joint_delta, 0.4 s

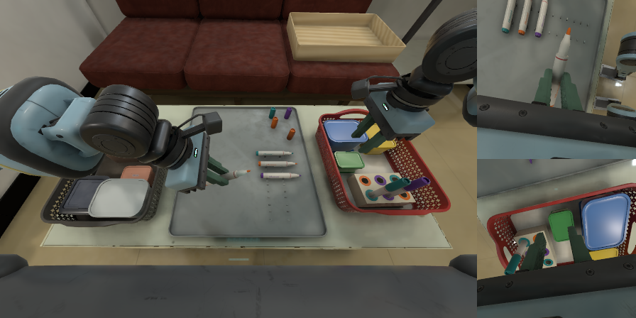R joints 126 60 -72 114 88 -101 -37, 544 -304 150, -1 -1 -100, 100 1 -1, 36. L joints 123 42 -79 131 83 -66 -1, 455 37 136, 1 -53 -85, -100 -1 -1, 15. Torso joints 28. Base. Head 0 60. Camera 310 0 468, 50 0 -87, 0 -100 0

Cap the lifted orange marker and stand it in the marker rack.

R481333465339429533499500 L437683593485689607255485 B500500500 E500500
